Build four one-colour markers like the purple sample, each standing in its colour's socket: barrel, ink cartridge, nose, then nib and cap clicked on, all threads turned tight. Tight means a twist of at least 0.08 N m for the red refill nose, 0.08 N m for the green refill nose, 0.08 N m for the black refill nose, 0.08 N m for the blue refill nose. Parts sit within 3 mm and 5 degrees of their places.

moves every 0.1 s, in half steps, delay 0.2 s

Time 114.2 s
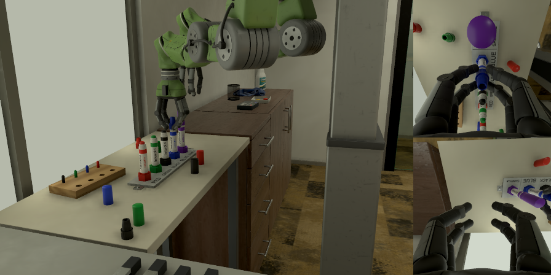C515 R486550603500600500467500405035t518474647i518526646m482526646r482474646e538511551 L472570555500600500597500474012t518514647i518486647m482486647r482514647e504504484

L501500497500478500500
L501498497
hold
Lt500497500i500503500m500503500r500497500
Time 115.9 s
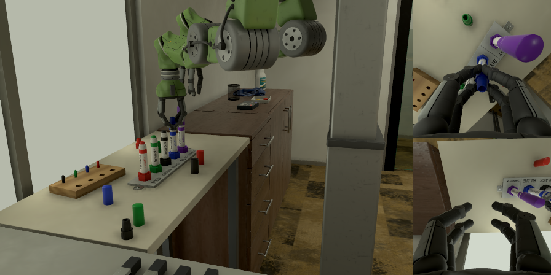C515 R486550603500600500467500405035t518474647i518526646m482526646r482474646e538511551 L472570555500600499598500522000t519505646i518495646m482495646r482505646e504505485

L502498496502612499500
L501500497500612500500
L501500497500614500500
L501498497500612500500
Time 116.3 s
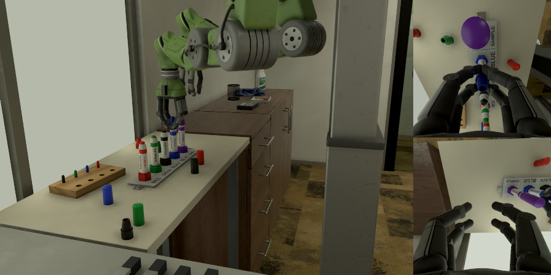C515 R486550603500600500467500405035t518474647i518526646m482526646r482474646e538511551 L472570555500600500586500449000t519505646i518495646m482496646r482505646e504508484

L501498497500612500500
L502498499500612500500
L502498496500614500500
L502498496500612500500
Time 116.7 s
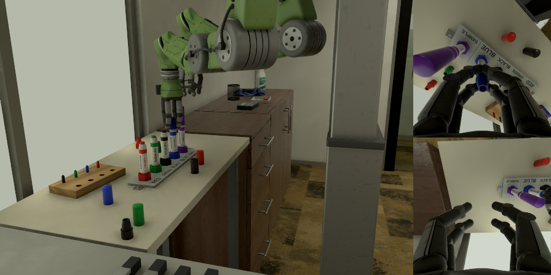C515 R486550603500600500467500405035t518474647i518526646m482526646r482474646e538511551 L472570555500600500517500402000t519505646i518495646m482496646r482505646e504511485

L501500497500612500500
L501500497500612500500
L501498497500614500500
L501498497500614500500
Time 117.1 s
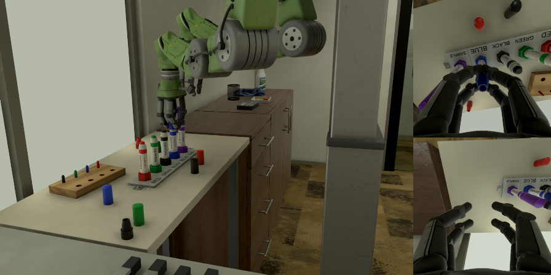C515 R486550603500600500467500405035t518474647i518526646m482526646r482474646e538511551 L472570555500600500437500422000t519504646i518495646m482496646r482505646e504514485

L501498497500612500500
L502498496500612500500
L502500496500614500500m500530480
L502500499500614500500
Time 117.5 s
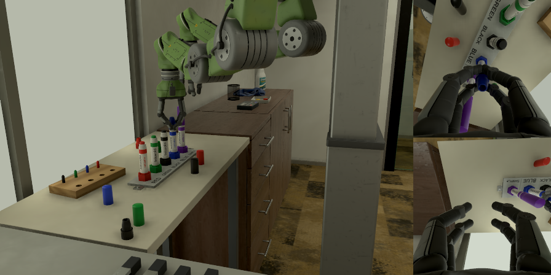C515 R486550603500600500467500405035t518474647i518526646m482526646r482474646e538511551 L472570555500600500400500497000t519505646i518495646m482496646r482505646e504517485

L501498497500612500500
L501498497500612500500
L501498497500614500500
L502498496500614500500
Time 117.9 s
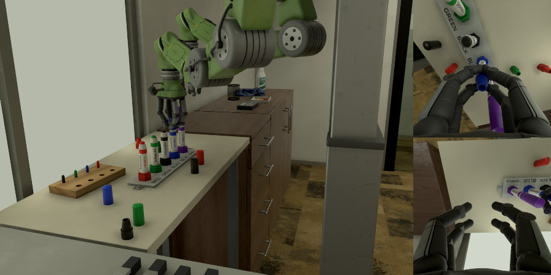C515 R486550603500600500467500405035t518474647i518526646m482526646r482474646e538511551 L472571555500600500433500574000t519505646i518495646m482496646r482505646e504520485

L502498496500604500500
L501498497500566500500
hold
Lm500529481e498514501
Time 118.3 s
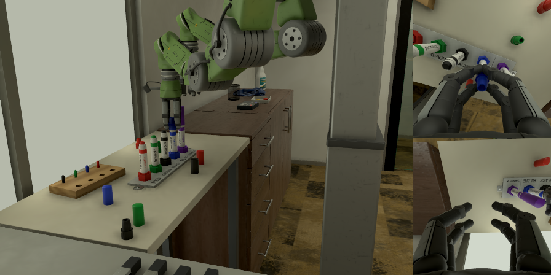C515 R486550603500600500467500405035t518474647i518526646m482526646r482474646e538511551 L472571554500600499510501600000t519504646i518495646m482497645r482504645e504522486

hold
hold
Lm500528482
Lt500486492i500522487m500520488r500479488
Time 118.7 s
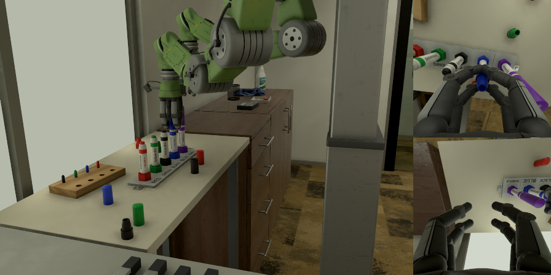C515 R486550603500600500467500405035t518474647i518526646m482526646r482474646e538511551 L472571555500600500520500598000t519505646i518495646m482498645r482504646e504523486

Lt500499498i500505496m500503497r500496497
Lt499508501i500493500m500490501r500508501
Lt499509501i500491501m500489502r500509501
Lm500488502r500511502
Lt500503500i500495501m500492501r500505501
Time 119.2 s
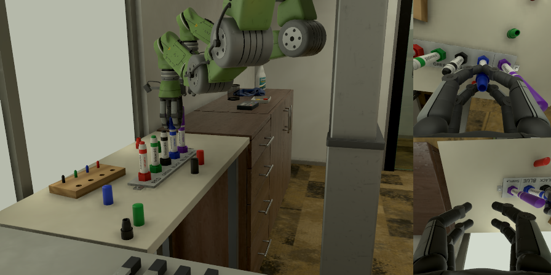C515 R486550603500600500467500405035t518474647i518526646m482526646r482474646e538511551 L472571555500600500520500598000t519507646i518494645m482496644r482505645e504523486

Li500498500m500497500
L503498498500492500500m500500501
L503498498500452500500m500501500
L501500497500408500500
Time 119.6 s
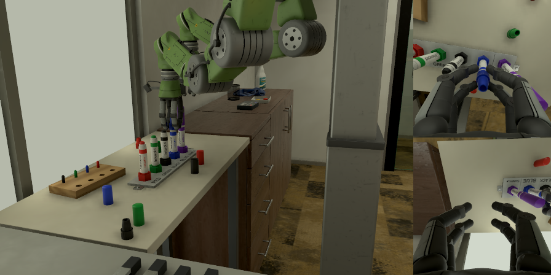C515 R486550603500600500467500405035t518474647i518526646m482526646r482474646e538511551 L472571555500600500520500598013t518514647i518486647m482485646r482514647e504523486

L501498497500386500500
L501498497501382502500
L501500497501384502500
L502498496500384500500
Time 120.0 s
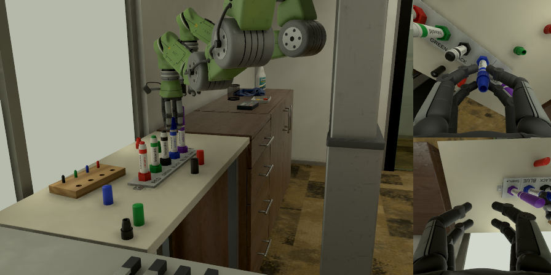C515 R486550603500600500467500405035t518474647i518526646m482526646r482474646e538511551 L472571555500600499462501593013t518514646i518486647m482486647r482514647e504521486

L502498496500384500500
L502498499500384500500
L501498497500384500500
L501498497500384500500
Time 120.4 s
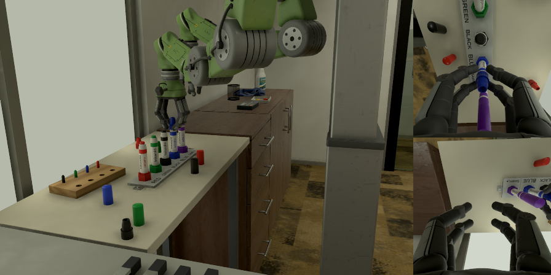C515 R486550603500600500467500405035t518474647i518526646m482526646r482474646e538511551 L472571555500600500404500529013t518514646i518486647m482486647r482514647e504518485

L501498497501382502500
L501498497501384502500
L502500496500384500500
L501498497500384500500
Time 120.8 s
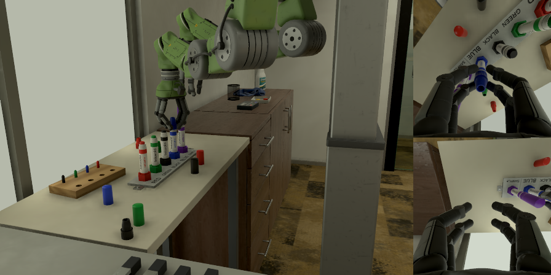C515 R486550603500600500467500405035t518474647i518526646m482526646r482474646e538511551 L472571555500600500417500444013t518514646i518486647m482486647r482514647e504514485

L502498499502382499500
L501498497500382500500
L501498497500384500500
L502498499501384502500
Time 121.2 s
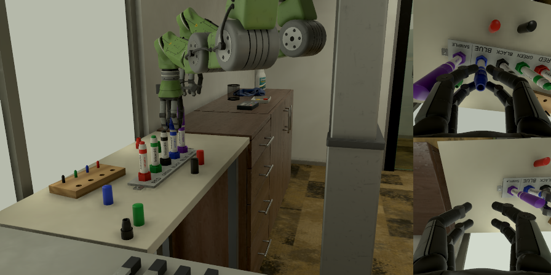C515 R486550603500600500467500405035t518474647i518526646m482526646r482474646e538511551 L472571555500600500492500400013t518514646i518486647m482486647r482514647e504510485

L501498497501384502500
L502498496500384500500
L501498497500384500500
L501498497501384502500
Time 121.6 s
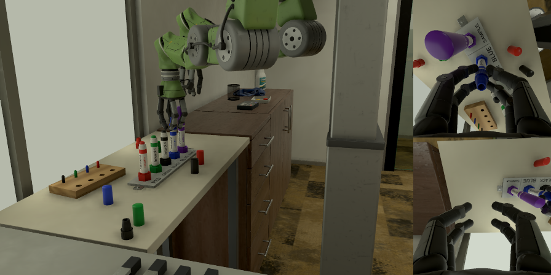C515 R486550603500600500467500405035t518474647i518526646m482526646r482474646e538511551 L472571555500600500572500431013t518514646i518486647m482486647r482514647e504505485

L501498497501384502500
L502500496500384500500
L502498499502382499500
L501498497500392500500
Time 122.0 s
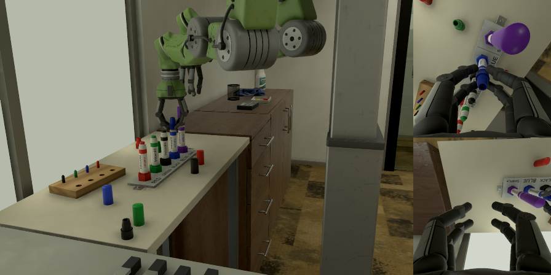C515 R486550603500600500467500405035t518474647i518526646m482526646r482474646e538511551 L472571554500600499599500512013t518514646i518486647m482486647r482514647e504501485

L501498497500434500500
L501498497501476502500
hold
hold
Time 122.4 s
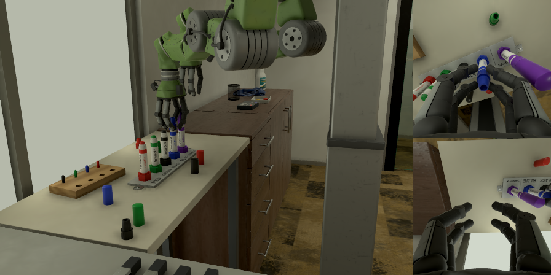C515 R486550603500600500467500405035t518474647i518526646m482526646r482474646e538511551 L472571555500600500566500575013t518514646i518486647m482486647r482514647e504498485

Lt500498500i500503500m500503500r500497500
Lt500495500i500505500m500505500r500494500e499506503
Li500505500
Lt500495500i500505500m500505500r500494500
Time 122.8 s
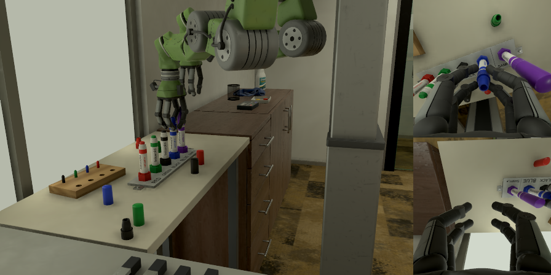C515 R486550603500600500467500405035t518474647i518526646m482526646r482474646e538511551 L472571555500600500564500577010t518513646i518487647m482487647r482513647e504498485

Lt500495500i500505500m500505500r500494500
Lt500495500i500505500m500505500
Lt500496498i500507497m500507497r500492497
Lt500487493i500520490m500520490r500479489
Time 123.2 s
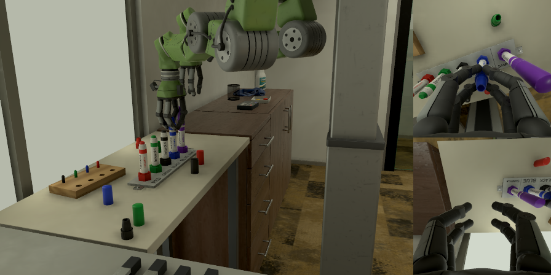C515 R486550603500600500467500405035t518474647i518526646m482526646r482474646e538511551 L472571555500600500564500577000t518507647i518492647m482492647r482507647e504499485

Lt500479488i500531481m500530481r500469480
Lt500478487i500532479m500532479r500468478
Re498498501 Lt500480488i500529481m500530481r500470480e498508501
hold
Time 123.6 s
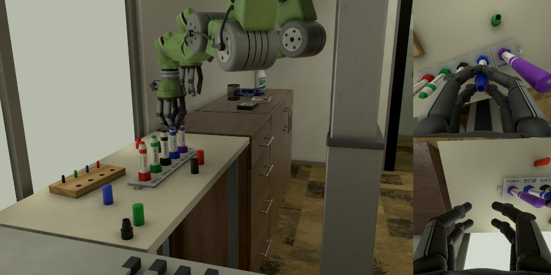C515 R486550603500600500467500405035t518474647i518526646m482526646r482474646e538511551 L472571555500600500564500577000t518504645i518496645m482496645r482503646e504499485

L502498496500508500500
L503498498500548500500
L502498499500590500500
L501498497500610500500
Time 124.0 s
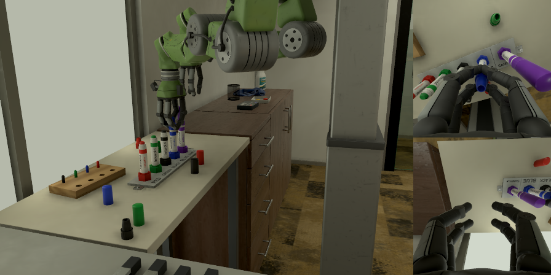C515 R486550603500600500467500405035t518474647i518526646m482526646r482474646e538511551 L472571555500600500570500572000t518503645i518496646m482496646r482503646e504500485

L501498497500612500500
L501498497500612500500
L501498497500614500500
L502498496500614500500
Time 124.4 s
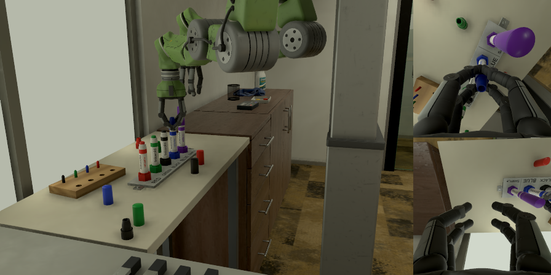C515 R486550603500600500467500405035t518474647i518526646m482526646r482474646e538511551 L472571555500600500600500499000t518503645i518496646m482496645r482504646e504503485

L502500496500612500500
L501500497500614500500
L501500497499614498500t500481489
L501498497499612498500
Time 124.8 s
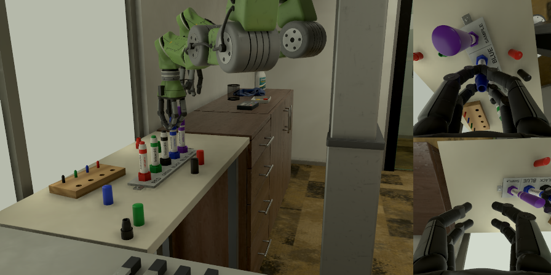C515 R486550603500600500467500405035t518474647i518526646m482526646r482474646e538511551 L472571555500600500564500423000t518503645i518496646m482497645r482504647e505506484

L501498497500612500500
L501498497500614500500
L503498498500614500500r500468478
L501498497500612500500i500531480
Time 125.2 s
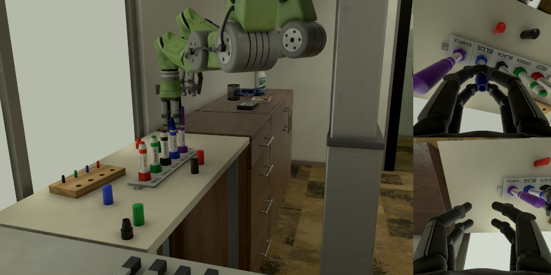C515 R486550603500600500467500405035t518474647i518526646m482526646r482474646e538511551 L472571555500600500484500401000t519502645i518495646m482498645r482504647e504509485

L501498497500612500500
L501498497500612500500
L503498498500614500500i500532479
L502500496500614500500
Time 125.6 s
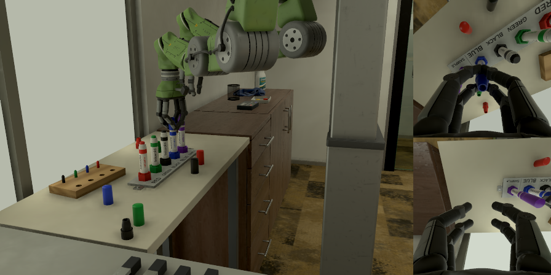C515 R486550603500600500467500405035t518474647i518526646m482526646r482474646e538511551 L472571555500600500414500448000t519503645i518494647m482498645r482506647e504512485

L501500497500612500500
L501498497500612500500
L501498497500612500500m500526483
L501498497500612500500t500485491i500529481m500523485r500469480
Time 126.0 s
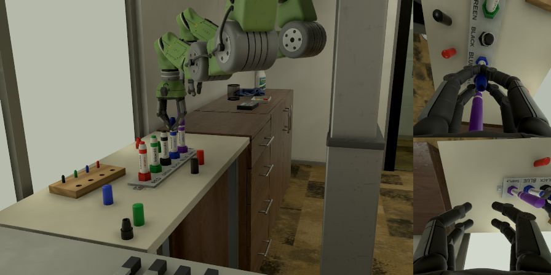C515 R486550603500600500467500405035t518474647i518526646m482526646r482474646e538511551 L472571555500600500405500531000t519501645i518494647m482499644r482506647e504516485

L502498496502606499500t500484491i500531480m500524484r500467479
L502500496500566500500t499483490i500533478m500526483r500465477
L501500497500522500500
L501498497500504500500
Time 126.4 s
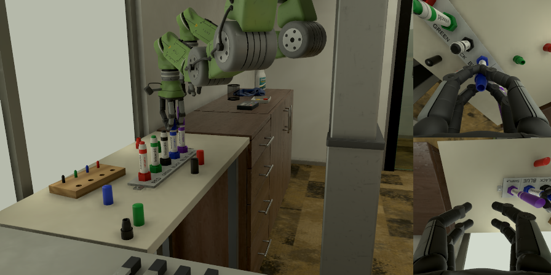C515 R486550603500600500467500405035t518474647i518526646m482526646r482474646e538511551 L472571555500600500455500589000t519501644i518493648m482499644r482508648e504518485

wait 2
Lt500485490i500533478m500525483
Lt500494495i500523485m500515490r500476485
Lt500510501i500502495m500494499r500498495
Lt500522503i500487498m500479502r500514498
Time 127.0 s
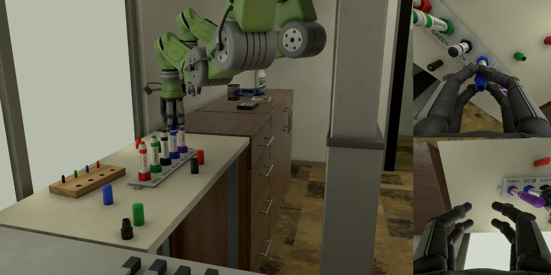C515 R486550603500600500467500405035t518474647i518526646m482526646r482474646e538511551 L472571555500600500459500591000t519500643i518492648m482499644r482508648e504519485

Lt500521504i500485500m500479504r500515500
Li500485501m500482503r500514501
hold
Li500497500m500497500
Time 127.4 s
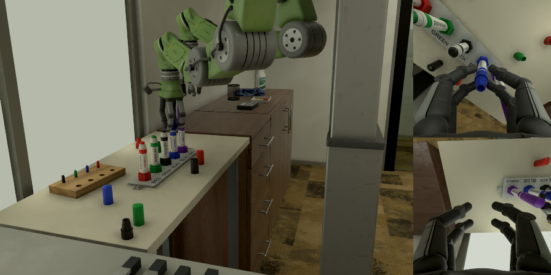C515 R486550603500600500467500405035t518474647i518526646m482526646r482474646e538511551 L472571555500600500459500591024t519521647i518481646m482481646r482519646e504519485

hold
hold
L501498497500494500500
L501498497500462500500
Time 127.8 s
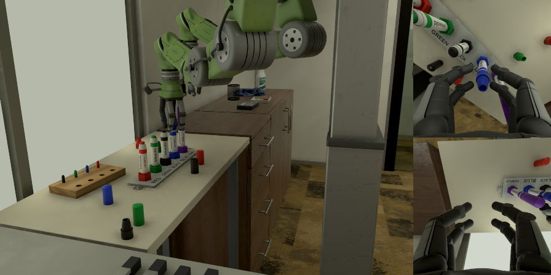C515 R486550603500600500467500405035t518474647i518526646m482526646r482474646e538511551 L472571555500600500459500591031t519523647i518476646m482476646r482524646e504519485

L501498497500434500500
L501500495500450500500
L499498494
L494498490
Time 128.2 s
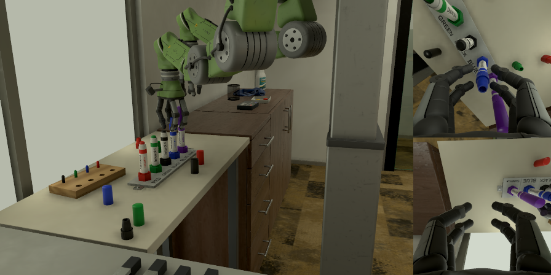C515 R486550603500600500467500405035t518474647i518526646m482526646r482474646e538511551 L472571555500600500433500574031t519523647i518476646m482476646r482524646e504517485

L491498489500500500500
L490498487
L490498487
L494498490
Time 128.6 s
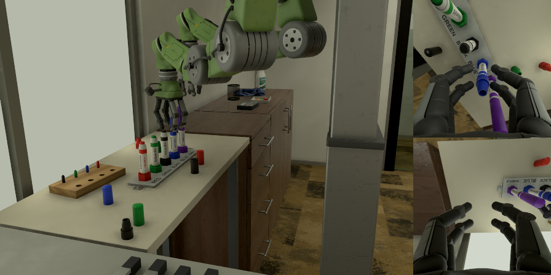C515 R486550603500600500467500405035t518474647i518526646m482526646r482474646e538511551 L470571553500600499430501571031t519523647i518476646m482476646r482524646e504517484

L498500492
hold
hold
hold
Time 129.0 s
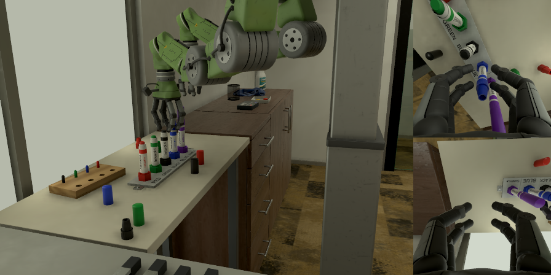C515 R486550603500600500467500405035t518474647i518526646m482526646r482474646e538511551 L469571551500600499430501571031t519523647i518476646m482476646r482524646e503518483

hold
L501498497
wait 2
Lm500513499r500487499
Lm500520493r500480493
Lm500520492r500480492
Lm500520492r500480492
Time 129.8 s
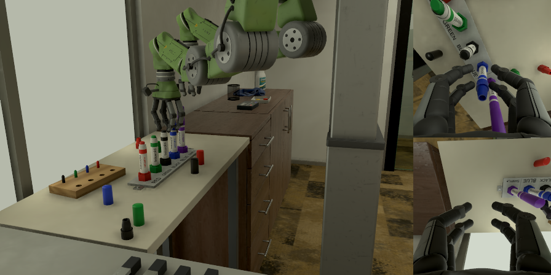C515 R486550603500600500467500405035t518474647i518526646m482526646r482474646e538511551 L469571551500600499430501571031t519523647i518476646m482481646r482519646e503518483

Lm500519491r500481491
hold
hold
Lm500519492r500481492
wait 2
L500498500501518502500
L498498501501538502500
L498498504502546499500
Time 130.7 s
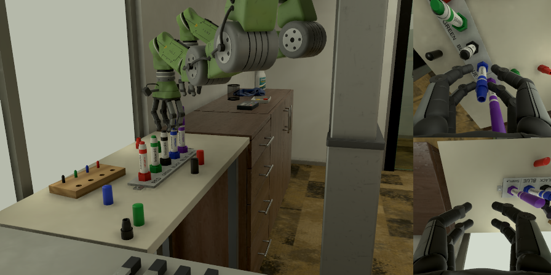C515 R486550603500600500467500405035t518474647i518526646m482526646r482474646e538511551 L469571551500600499430501571031t519523647i518476646m482483645r482517645e503518483

L496498505500548500500
L498498504500550500500
L500498504500548500500
L500498504500542500500
